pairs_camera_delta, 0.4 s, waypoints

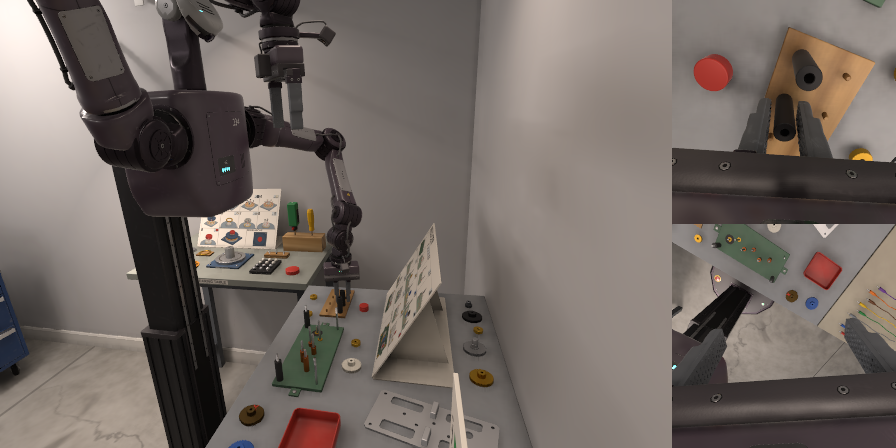R -91 -189 671, 5 95 30, 40 26 -88, 110. L 22 241 1189, 5 95 30, -100 6 -2, 23. Base. Camera 622, -5 -95 -30

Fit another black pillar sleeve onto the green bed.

R: position x=+0 y=+0 z=+0 | L: position x=-1 y=-7 z=-3 rotation rx=+0.0 ry=+0.0 rz=-0.1 grip=-23
